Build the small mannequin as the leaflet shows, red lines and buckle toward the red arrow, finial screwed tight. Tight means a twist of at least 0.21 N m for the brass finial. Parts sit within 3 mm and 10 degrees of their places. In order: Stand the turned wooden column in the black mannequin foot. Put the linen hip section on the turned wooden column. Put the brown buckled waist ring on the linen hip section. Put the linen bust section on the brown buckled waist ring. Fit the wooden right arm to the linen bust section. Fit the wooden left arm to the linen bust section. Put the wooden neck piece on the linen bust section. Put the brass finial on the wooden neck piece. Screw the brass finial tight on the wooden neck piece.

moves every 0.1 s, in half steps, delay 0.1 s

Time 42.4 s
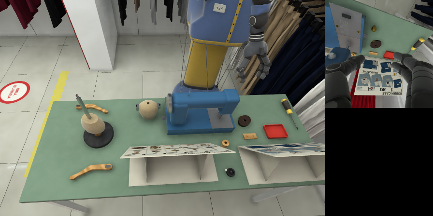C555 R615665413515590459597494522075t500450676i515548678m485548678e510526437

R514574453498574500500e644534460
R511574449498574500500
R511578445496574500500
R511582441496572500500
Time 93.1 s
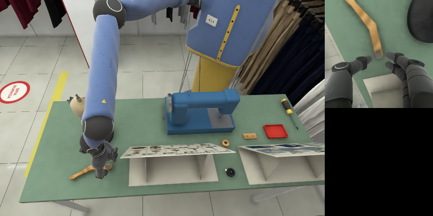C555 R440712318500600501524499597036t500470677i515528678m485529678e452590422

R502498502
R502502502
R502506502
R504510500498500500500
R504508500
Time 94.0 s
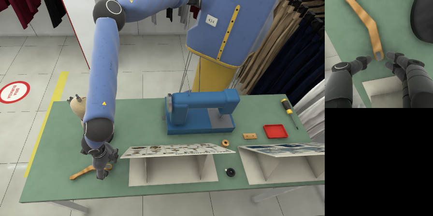C555 R440716318501600500524499597036t500470677i515528678m485529678e451592422

R504508502
R504508502
R502506502
R502504502
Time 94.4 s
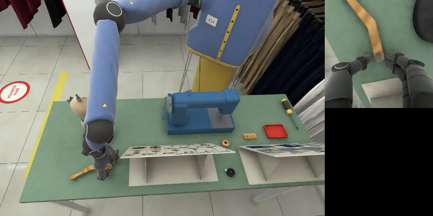C555 R440719318501600500524499597036t500470677i515528678m485529678e452594421

R502504502
hold
R504500502
R502496502
hold
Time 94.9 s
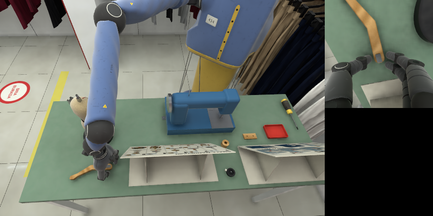C555 R440720318500600500524500597036t500470677i515528678m485529678e452595421

R502498500
hold
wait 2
Rt500508500i500495500m500493500
R504496502t500511500m500490500
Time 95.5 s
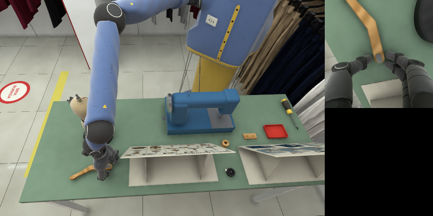C555 R440720318500600500524500597036t500470677i515528678m485528678e452595421

Rt500505500i500495500m500495500
Rt500505500i500495500m500495500
Rt500503499i500497499m500498499
Rt500512496i500492497m500492497
Rt500519492i500486495m500488495
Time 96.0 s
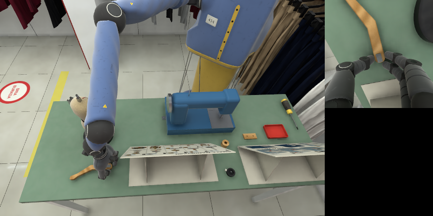C555 R440720318500600500524500597021t500478677i515524679m485520678e452595421

Ri500485495m500510501
Rt500515493i500483494m500511502
Rt500513494m500513503
Rt500512495i500481494m500512502
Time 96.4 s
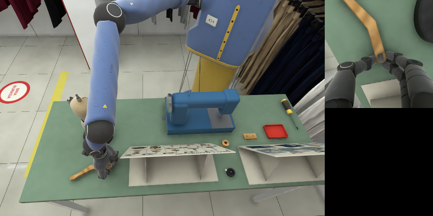C555 R440720318500600500524500597018t500483675i515526679m485522677e452595421

Rm500511500
Rm500510500
hold
hold
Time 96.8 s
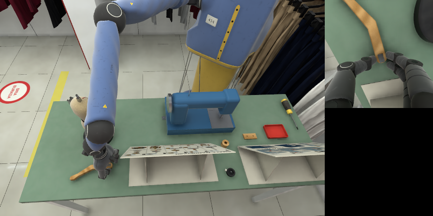C555 R440720318500600500524500597024t500483675i515526679m485535678e452595421

hold
hold
R502480502
R502462500500502500500
R502442496500514500500
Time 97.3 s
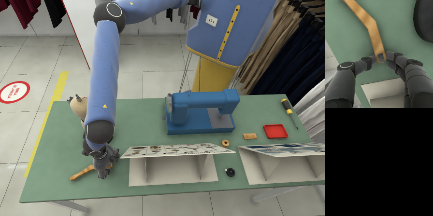C555 R440719318500600500524499597026t500483675i515526679m485537678e451594422

R502432492500528502500
R501428486500544502500
R503432480500554500500
R501438478500556500500
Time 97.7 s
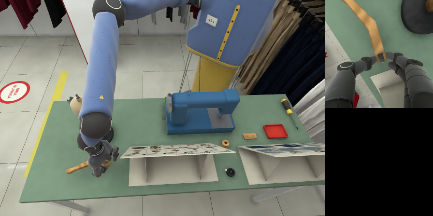C555 R440705316500600500544500590026t500483675i515526679m485538678e452589422

R503440478500558500500e539492472
R503444480500558500500e543486472
R503444480500558502500e546488470
R501446480500558502500e550490467
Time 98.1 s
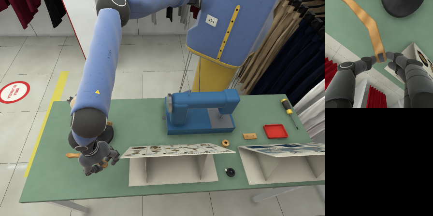C555 R440694311501600500575500566026t500483675i515526679m485538678e458585418

R501442478500558500500e556484467
R501442478500556500500e562492463
R503442478500552502500e568496460
R501444480500544502500e570498460
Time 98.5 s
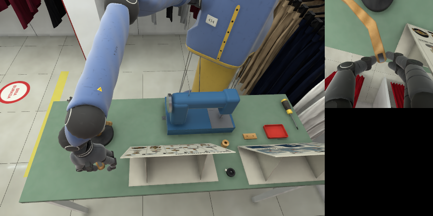C555 R439682306500600499596500527026t500483675i515526679m485538678e467580413

R503450484500534502500e564508463
R503464488500524502500e554516467
R504476494500514500500e543516474
R502486500
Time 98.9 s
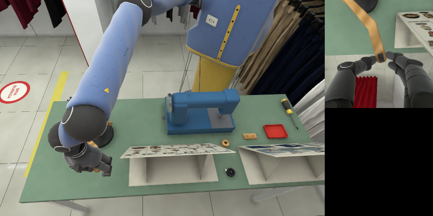C555 R439670300500600499600500494026t500483675i515526679m485538678e478577407

hold
hold
Rm500501500
Rt500507497i500488497
hold
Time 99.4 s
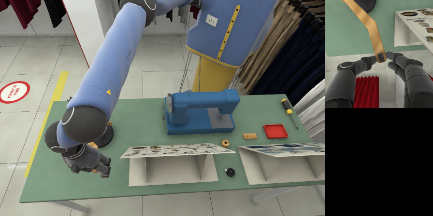C555 R439668300500600499600500492026t500483675i515526679m485538678e480577406

hold
hold
hold
hold
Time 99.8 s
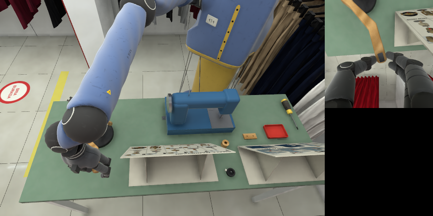C555 R439668300500600499600500492027t500483675i515527679m485538678e480577406

hold
hold
hold
hold
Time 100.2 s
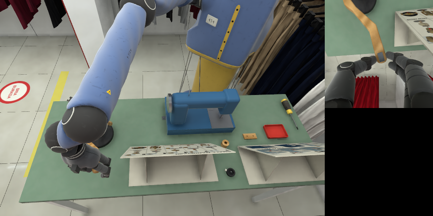C555 R439668300500600499600500492027t500483675i515527679m485538678e480577406

hold
hold
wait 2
R506498508
R507498510
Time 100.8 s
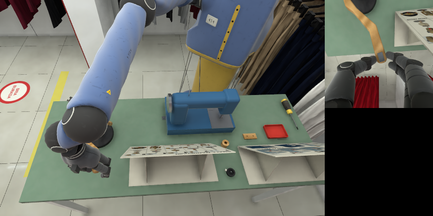C555 R439668300500600499600500492027t500483675i515527679m485538678e480577406

hold
hold
hold
hold
Rt500504498i500492498
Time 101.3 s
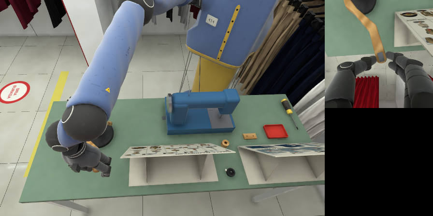C555 R439668300500600499600500492027t500483675i515527679m485538678e479576407

R504498506
hold
hold
hold
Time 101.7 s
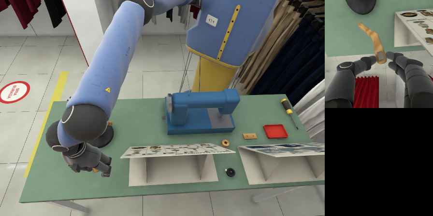C555 R439668300500600499600500492027t500483675i515527679m485538678e479576407

hold
hold
hold
hold
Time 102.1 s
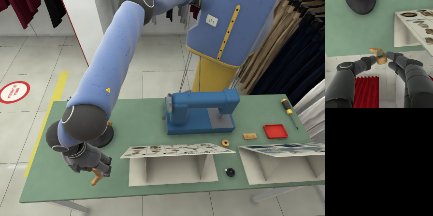C555 R439668300500600499600500492027t500483675i515527679m485538678e479576407

hold
R498482508500504500500e510500495
R491466515500510500500e506486502
R472464530500520500500e487486513
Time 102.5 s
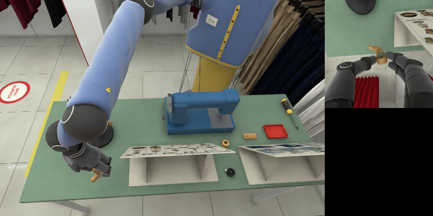C555 R439667301500600499600500491027t500483675i515527679m485538678e479575408

R450472543498532498500e461488524
R431476554498546498500e444490537
R425480558498558498500e438494543
R429480558496564498500
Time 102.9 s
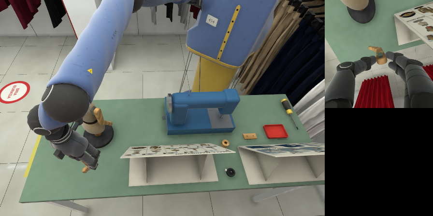C555 R428661309500600498594499467027t500483675i515527679m485538678e469568416

R435478557496564498500
R443480559498564498500e444496549
R449480561498564498500e447488555
R455478562496564500500e443490559
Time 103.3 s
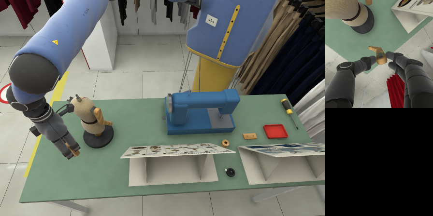C555 R412657321500600495567497426027t500483675i515527679m485538678e453564430

R457478564496564500500e447484563
R464482568496564500500e451484563
R470478574498566502500e452490569
R476480577498566502500e459484566
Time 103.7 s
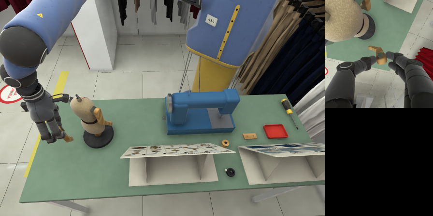C555 R402653335496600493523494403027t500483675i515527679m485538678e440558447

R480478579498564502500e466478568
R484478585498562502500e470476570
R485478589498562502500e474472571
R490478583500552502500e477482561
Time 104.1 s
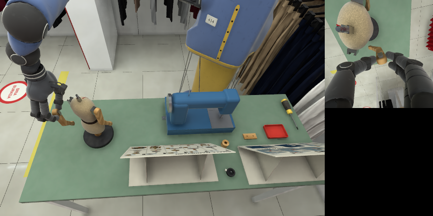C555 R397649353491599494473491404027t500483675i515527679m485538678e431552466

R496482574500544502500e485482551
R509490556500532500500e496478536
R524494537502522500500e499488520
R529498517502512500500e500500502
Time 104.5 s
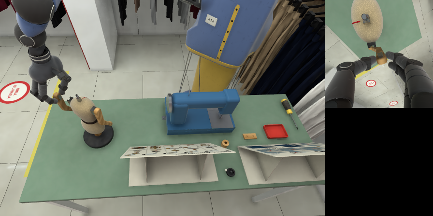C555 R396646369488599496443490419027t500483675i515527679m485538678e427545480

R526502499e502504492
hold
R506498500
R504496502
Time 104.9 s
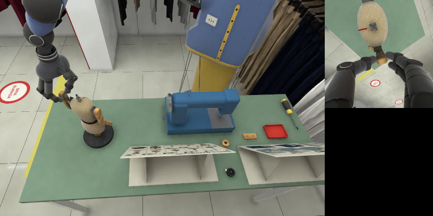C555 R400647371487599497439490422027t500483675i515527679m485538678e427544481

hold
hold
hold
R504496498
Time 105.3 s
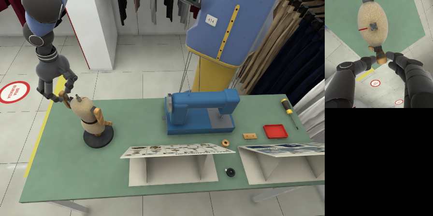C555 R400647371487599498439490422027t500483675i515527679m485538678e427544481

R502496496500502502500
hold
R504494500
hold
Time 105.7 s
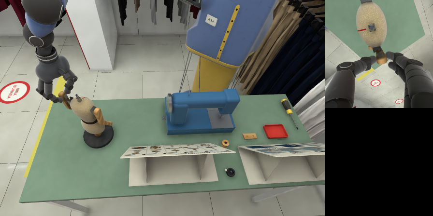C555 R400647370487599498438490422027t500483675i515527679m485538678e428544480

hold
hold
R504500500498500498500
R508502500496500496500
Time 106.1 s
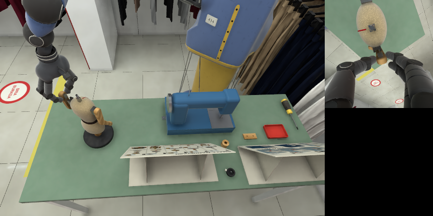C555 R400647370487599498438490422027t500483675i515527679m485538678e428544480

R508502500496500496500
R508500500498500496500
R508500500498500496500
R506500500
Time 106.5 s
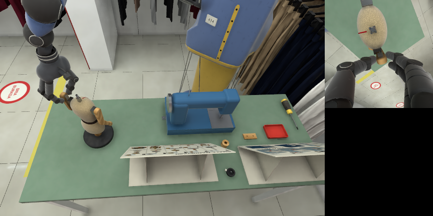C555 R401648370490599495438490422027t500483675i515527679m485538678e426546481

R504502502
R504502500
R504504500
R504496502
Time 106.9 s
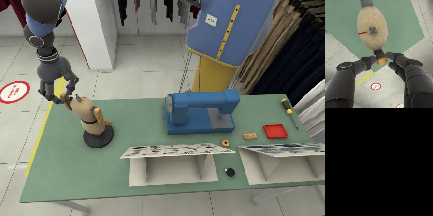C555 R401649370491599495438490423027t500483674i515527679m485538678e425546482

hold
hold
R502496500
hold
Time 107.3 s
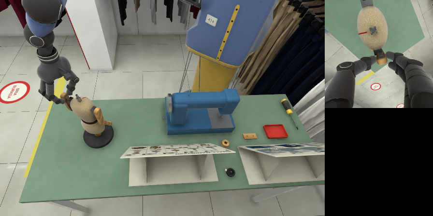C555 R401649370491599495438490423027t500483674i515527679m485538678e425547482

hold
hold
R504494500
R504494502500502500500
R504494504500506498500
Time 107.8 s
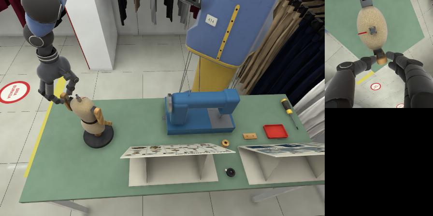C555 R401648370491599495438490423027t500483674i515527679m485538678e425547482

R504496506500508498500
R504496508500508496500
R506498506500508496500
R504498504
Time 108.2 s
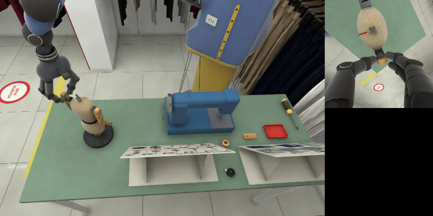C555 R401648371493600495433491426027t500483674i515527679m485538678e425547483

R504500502
R504500502
R504502502
R504504500
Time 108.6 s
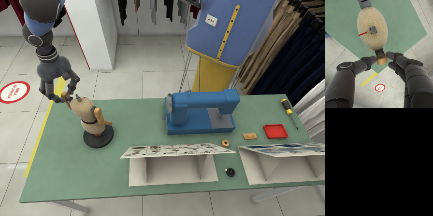C555 R402649371493600495432492427027t500483674i515527679m485538678e424548483

R502506500
R502506500
R504506500
R502506498500496500500
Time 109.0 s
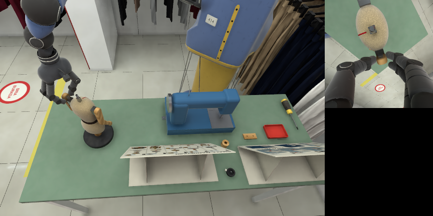C555 R402651371493600495432492427027t500483674i515527679m485538678e424549483

R500506498500494500500
R502506496498492502500
R502506496498492502500
R500504496500492500500
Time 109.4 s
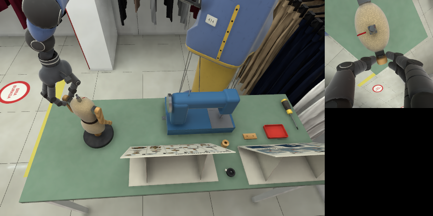C555 R401653370493600495435491424027t500483674i515527679m485538678e423550483

R500504498500494500500
R502502498
R504500500
hold
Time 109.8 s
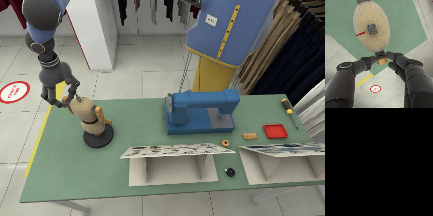C555 R401654370493600494438491422027t500483674i515527679m485538678e423551482

R504498502
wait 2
Rt500503499i500493498
Rt500501500i500497500
Rt500499500i500501500
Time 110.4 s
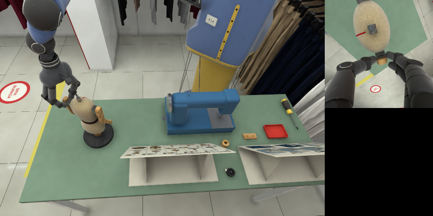C555 R401655370493600494438491422027t500483674i515527679m485538678e423551482

R502498500t500498500i500502500m500502500
Rt500497500i500503500m500504500
Rt500496500i500504500m500505500
Rt500488501i500506499m500504500
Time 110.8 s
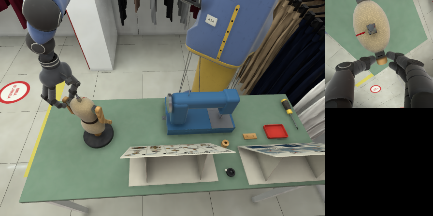C555 R401655370493600494438491422031t500481675i515529680m485540678e423551482

R504496502t500488502i500504499m500501500
Rt500490501i500501499m500497500
Rt500495501m500495500
Rm500493500
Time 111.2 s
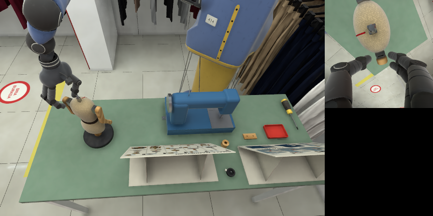C555 R401655370493600494438491422047t500468676i515534679m485541678e423551482

Rm500493500
Rt500499500m500494500
hold
hold
